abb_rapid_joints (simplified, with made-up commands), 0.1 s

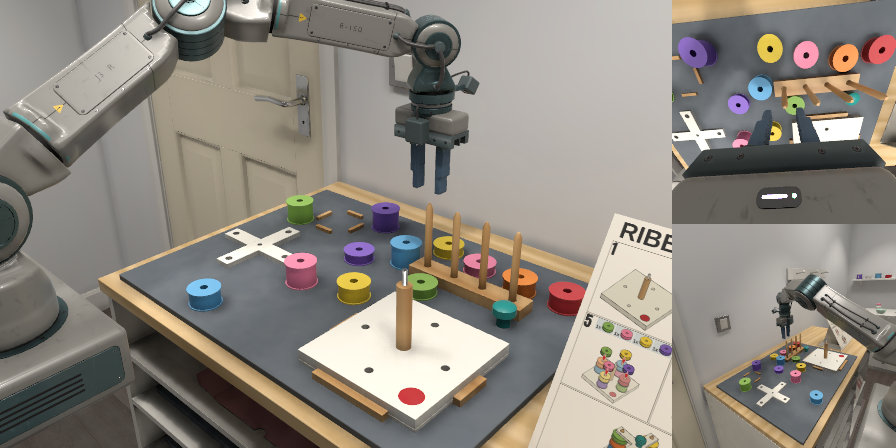R joints -3 57 -49 62 40 76 -40, 673 -222 185, 0 -1 -100, 0 -100 1, 34. Torso joints 574. Base. Camera -144 -839 597, 63 65 -43, 71 -71 -3
MoveAbsJ [-2.7,56.9,-48.7,62.1,39.7,76.2,-40.2], v10, fine, tool0;
g_MoveTo 34.0;
Set_torso [574.3];
Set_base [0.0,0.0,0.0];

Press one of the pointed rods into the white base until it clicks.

MoveAbsJ [-2.7,57.8,-48.1,63.0,40.1,74.4,-40.5], v40, fine, tool0;
